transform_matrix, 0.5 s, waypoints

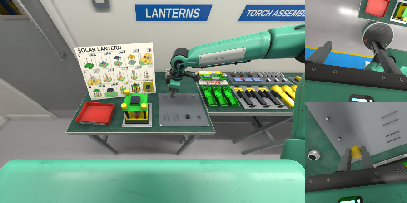R 522 -112 82, 0 0 -100, -97 24 0, 23. L 307 467 565, 0 0 -100, 0 -100 0, 110. Base. Head 0 52. Camera 129 1 514, 62 0 -79, 0 -100 0
right matrix: -0.244 -0.970 -0.003 0.522 -0.970 0.244 -0.001 -0.112 0.001 0.003 -1.000 0.082; gripper: 0.023
left matrix: 1.000 0.000 -0.001 0.307 0.000 -1.000 -0.001 0.467 -0.001 0.001 -1.000 0.565; gripper: 0.110
base: 0.000 0.000 0.000
head: 0.001 0.906

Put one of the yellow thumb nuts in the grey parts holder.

right matrix: -0.448 -0.894 -0.004 0.522 -0.894 0.448 -0.001 -0.112 0.002 0.003 -1.000 0.031; gripper: 0.000
left matrix: 1.000 0.000 0.000 0.307 0.000 -1.000 -0.001 0.467 0.000 0.001 -1.000 0.565
